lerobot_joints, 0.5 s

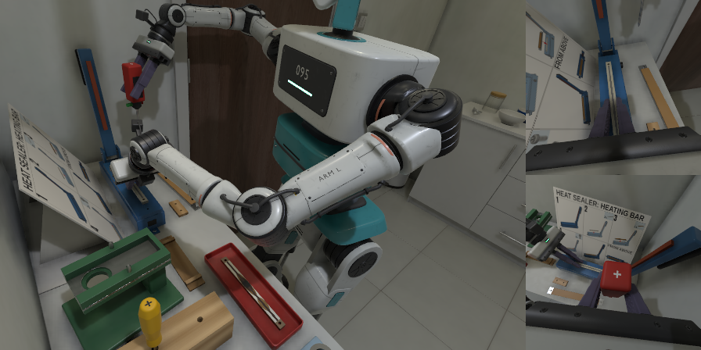R joints 44 100 -40 115 104 -53 -9, 468 -408 284, 56 26 -79, 42 -91 0, 42. L joints 57 -3 -72 68 -119 55 -13, 500 -216 86, 16 -62 -77, -97 -26 0, 15. Torso joints 374. Base. Camera 499 519 599, -41 -73 -55, -90 42 12
{"right_j1.pos": 43.8, "right_j2.pos": 100.2, "right_j3.pos": -39.8, "right_j4.pos": 114.8, "right_j5.pos": 103.8, "right_j6.pos": -53.2, "right_j7.pos": -8.5, "right_grip.pos": 33, "left_j1.pos": 57.1, "left_j2.pos": -2.6, "left_j3.pos": -71.7, "left_j4.pos": 68.4, "left_j5.pos": -119.1, "left_j6.pos": 54.8, "left_j7.pos": -13.4, "left_grip.pos": 11, "t1.pos": 374.3, "forward.pos": 0.0, "left.pos": 0.0, "turn_left.pos": 0.0}

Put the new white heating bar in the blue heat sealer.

{"right_j1.pos": 43.9, "right_j2.pos": 100.3, "right_j3.pos": -39.7, "right_j4.pos": 114.8, "right_j5.pos": 103.9, "right_j6.pos": -53.3, "right_j7.pos": -8.5, "right_grip.pos": 25, "left_j1.pos": 56.5, "left_j2.pos": -2.8, "left_j3.pos": -72.0, "left_j4.pos": 67.6, "left_j5.pos": -119.2, "left_j6.pos": 53.9, "left_j7.pos": -14.0, "left_grip.pos": 23, "t1.pos": 374.4, "forward.pos": -0.1, "left.pos": 0.0, "turn_left.pos": 0.0}
